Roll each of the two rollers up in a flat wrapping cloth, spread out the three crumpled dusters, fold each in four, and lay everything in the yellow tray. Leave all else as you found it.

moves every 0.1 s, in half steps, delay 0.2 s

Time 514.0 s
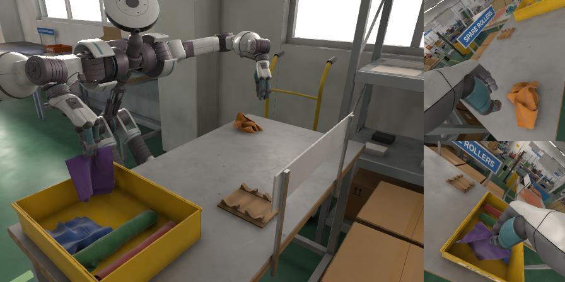C525 R404604453500600500578500438000t520547654i527566655m506565655e277570509 L557612628500600500479500598030t522467653i530417654m506417654e513564759

hold
hold
hold
hold
hold
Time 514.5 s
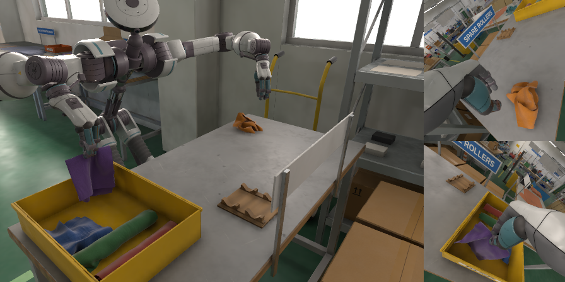C525 R404604453500600500578500438000t520547654i527566655m506565655e277570509 L557612628500600500479500598030t522467653i530417654m506417654e513564759

R500502500
R494510501e495508503 Le502500500
R490518501
R495530495502500502500
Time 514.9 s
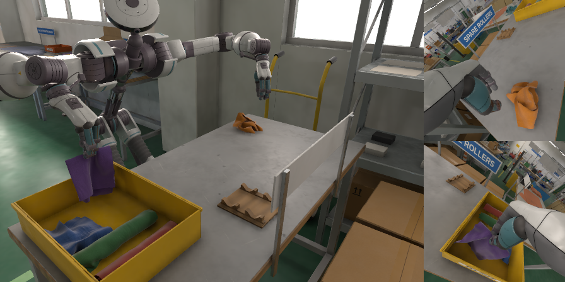C525 R404604453500600500578500438000t520547654i527566655m506565655e277570509 L557612628500600500479500598030t522467653i530417654m506417654e513564759

R503542490
R517546482502500502500
R523546479502500502500
R525546477503500505500
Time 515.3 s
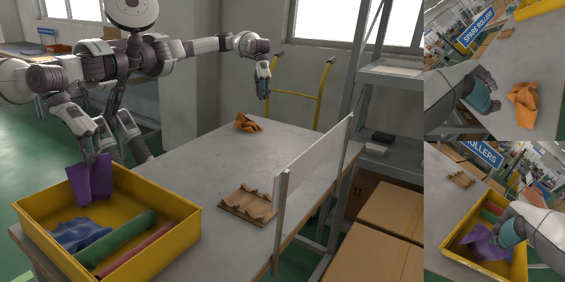C525 R404611451499600501579501438000t520547654i527566655m506565655e277571509 L557612628500600500479500598030t522467653i530417654m506417654e513564759

R528542476
R530542474502500502500
R532540474502500502500
R532540474501500504500
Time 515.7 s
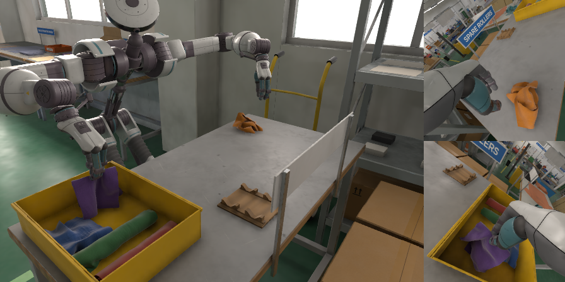C525 R409620447496600503578505438000t520547654i527566655m506565655e283571504 L557612628500600500479500598030t522467653i530417654m506417654e513564759

R532542474
R532540474502500502500
R530540474502500502500
R532540474502500502500e540502473
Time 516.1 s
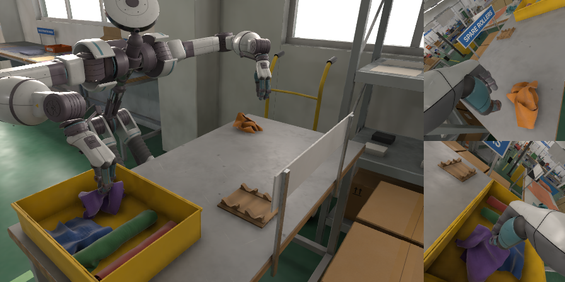C525 R416629441494600504578508438000t520547654i527566655m506565655e291572498 L557612628500600500479500598030t522467653i530417654m506417654e513564759

R532540474502502502500e542500475
R532538474502502502500
R532540474501500504500
R528534476501500504500
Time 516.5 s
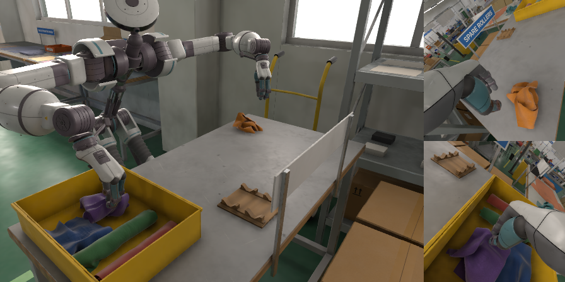C525 R423637436492599507578511438000t520547654i527566655m506565655e299573493 L557612628500600500479500598030t522467653i530417654m506417654e513563759

R525528479502500502500
R518520486
R511514491500500502500
R505506497
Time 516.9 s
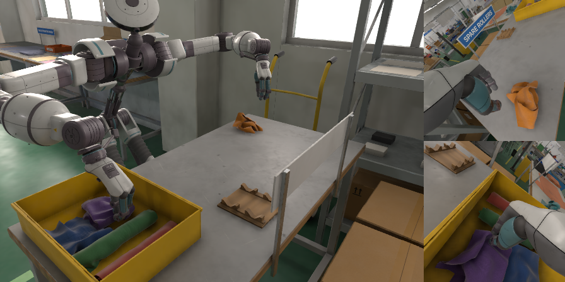C525 R428644432489599509578514439000t520547654i527566655m506565655e308575489 L557612628500600500479500598030t522467653i530417654m506417654e513563759

hold
hold
hold
R500500498498500498500t504528489i502483493m500492495
R500502498497500495500t502513495i502495497m500501498
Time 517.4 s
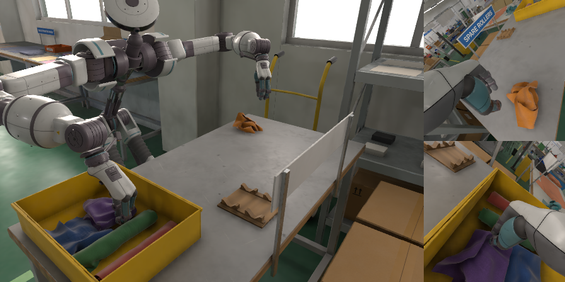C525 R429645431489599508578514438000t520547654i527566655m506565655e310575488 L557612628500600500479500598030t522467653i530417654m506417654e513563759

R500500498497500494500t501496498i502511500m500510499
R502498498495500493500t500490500i501515501m500513500
R504496499493500493500t500487500i501513500m500512500
R504496499493500491500t500492501i501505500m500509501
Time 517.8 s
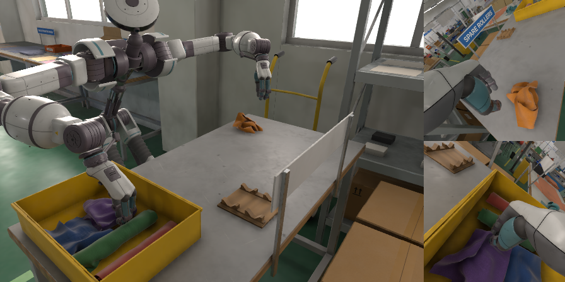C525 R429645430492599507578510438004t522547652i529571654m506571654e309575489 L557612628500600500479500598030t522467653i530417654m506417654e513563759

R505494497493500491500t500498500
R505492497495500493500i500499500
R502492498497500495500m500499500
R502494498497500495500m500497500
